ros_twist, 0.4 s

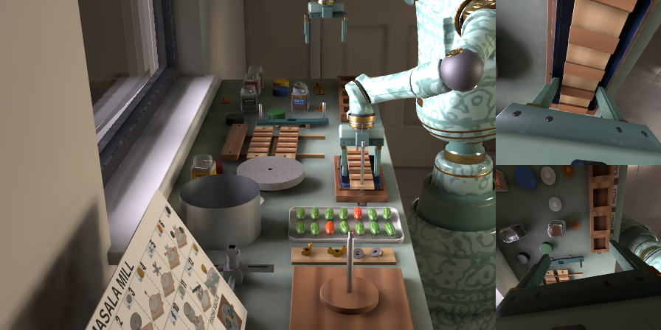R 397 -300 250, 0 1 -100, -100 1 0, 110. L 397 333 46, 2 12 -99, -99 13 0, 71. Base. Camera 729 1930 774, -2 -92 -40, -100 4 -4

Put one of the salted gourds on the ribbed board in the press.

right_twist: {linear: {x: 0.000, y: 0.000, z: 0.000}, angular: {x: 0.00, y: 0.00, z: 0.00}}
right_gripper: {position: 0.110}
left_twist: {linear: {x: 0.002, y: 0.000, z: 0.013}, angular: {x: 0.00, y: 0.00, z: 0.00}}
left_gripper: {position: 0.071}
cmd_vel: {linear: {x: 0.000, y: 0.000}, angular: {z: 0.000}}
